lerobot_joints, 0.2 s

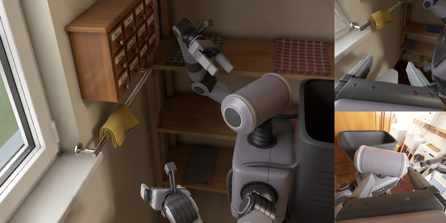R joints 115 4 -26 62 -28 109 -44, 211 -64 1470, -73 51 -45, 39 86 33, 92. L joints 33 82 27 109 -49 91 -31, 317 339 1285, 48 -72 -49, -88 -40 -27, 94. Torso joints 376. Camera 44 1089 2082, 25 -79 -55, -96 -27 -6
{"right_j1.pos": 114.9, "right_j2.pos": 4.5, "right_j3.pos": -26.0, "right_j4.pos": 62.5, "right_j5.pos": -27.8, "right_j6.pos": 108.9, "right_j7.pos": -43.6, "right_grip.pos": 98, "left_j1.pos": 32.8, "left_j2.pos": 81.8, "left_j3.pos": 27.3, "left_j4.pos": 109.1, "left_j5.pos": -48.5, "left_j6.pos": 90.8, "left_j7.pos": -31.0, "left_grip.pos": 100, "t1.pos": 376.5}

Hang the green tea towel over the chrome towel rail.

{"right_j1.pos": 113.2, "right_j2.pos": 4.0, "right_j3.pos": -23.3, "right_j4.pos": 64.0, "right_j5.pos": -19.6, "right_j6.pos": 111.2, "right_j7.pos": -39.1, "right_grip.pos": 98, "left_j1.pos": 32.8, "left_j2.pos": 81.9, "left_j3.pos": 27.3, "left_j4.pos": 109.2, "left_j5.pos": -48.5, "left_j6.pos": 90.8, "left_j7.pos": -30.9, "left_grip.pos": 100, "t1.pos": 376.5}
